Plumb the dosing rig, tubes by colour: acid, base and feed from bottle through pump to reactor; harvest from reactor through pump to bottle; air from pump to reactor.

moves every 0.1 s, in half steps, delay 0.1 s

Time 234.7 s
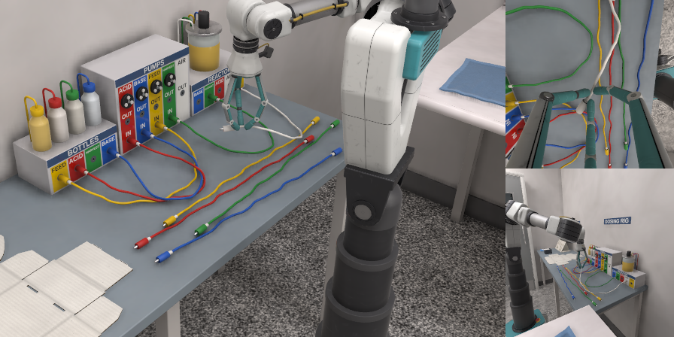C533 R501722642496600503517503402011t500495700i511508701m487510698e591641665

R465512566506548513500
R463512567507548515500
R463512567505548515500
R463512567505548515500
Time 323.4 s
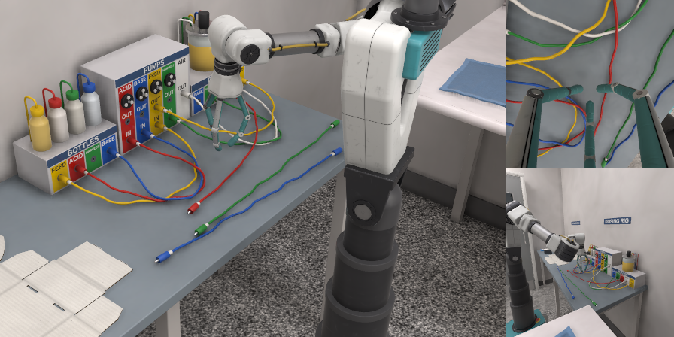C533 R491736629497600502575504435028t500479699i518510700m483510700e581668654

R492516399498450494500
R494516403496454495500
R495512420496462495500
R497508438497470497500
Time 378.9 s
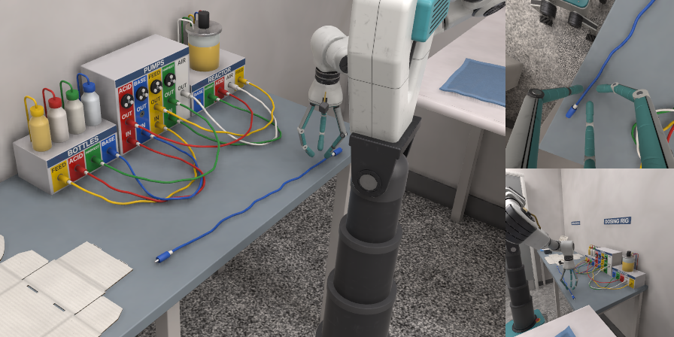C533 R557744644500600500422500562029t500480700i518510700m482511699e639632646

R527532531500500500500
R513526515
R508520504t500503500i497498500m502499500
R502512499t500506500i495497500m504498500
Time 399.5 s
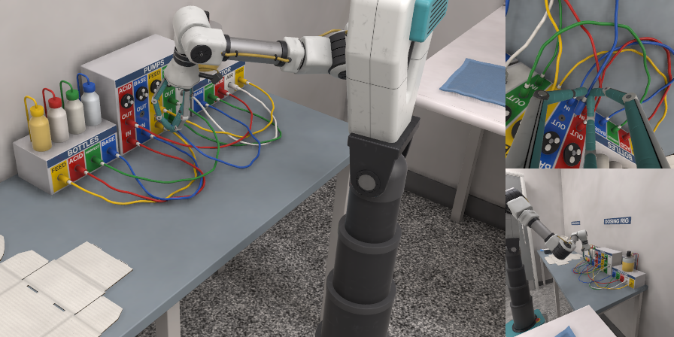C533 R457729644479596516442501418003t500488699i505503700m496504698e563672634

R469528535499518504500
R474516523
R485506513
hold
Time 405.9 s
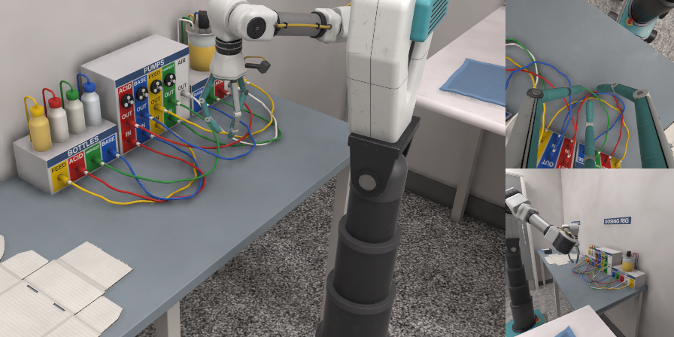C533 R494715619500600500439500421028t500480699i518511700m482510699e579658650

hold
hold
hold
hold
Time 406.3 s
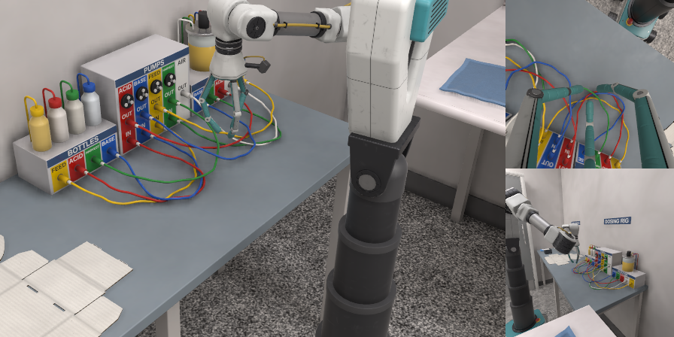C533 R494715619500600500439500421028t500480699i518511700m482510699e579658650

hold
hold
hold
hold
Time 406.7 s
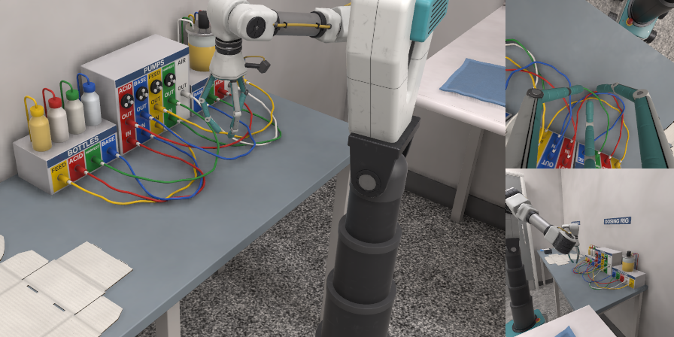C533 R494715619500600500439500421028t500480699i518511700m482510699e579658650

done
